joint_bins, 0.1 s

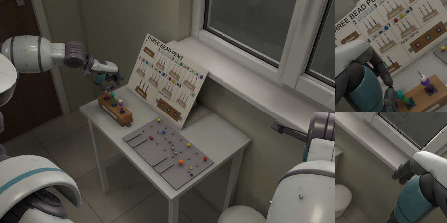R joints 63 103 -20 109 95 -64 16, 594 -582 1175, -1 0 -100, 100 0 -1, 119, tips 21 -14 152, 30 130 154, 6 130 155. L joints 97 67 -79 108 57 -48 35, 755 326 874, 6 -1 -100, -96 26 -6, 0, tips 25 -43 134, 27 -70 135, 9 -55 80. Torso joints 417. Base. Camera -16 -640 1823, 57 47 -67, 64 -77 0

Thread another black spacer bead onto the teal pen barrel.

128 128 128 128 128 128 128 255 128 128 128 128 128 128 128 128 128 128 128 128 128 128 128 128 0 128 128 128 128 128 128 128 128 128 128 128 128 128
